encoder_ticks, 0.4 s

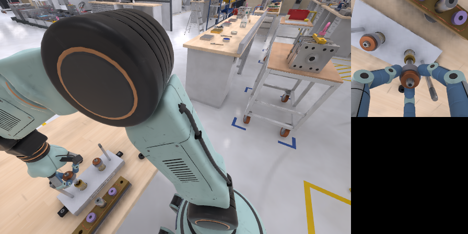R joints -15 9 103 -3 57 -67, 423 111 997, 1 0 -100, 11 99 0, 28, tips 0 -22 146, 20 12 146, -19 11 146. Torso joints 216. Base. Head -66 45. Camera 8 135 1467, 29 -65 -70, -92 -40 0
1880,2154,3223,2015,2701,1282,28,0,-22,146,20,12,146,-19,11,146,216,0,0,2048,1294,2554

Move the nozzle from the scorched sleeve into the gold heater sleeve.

1884,2183,3252,2013,2642,1281,14,0,-7,139,1,0,135,0,1,136,216,0,0,2048,1294,2554
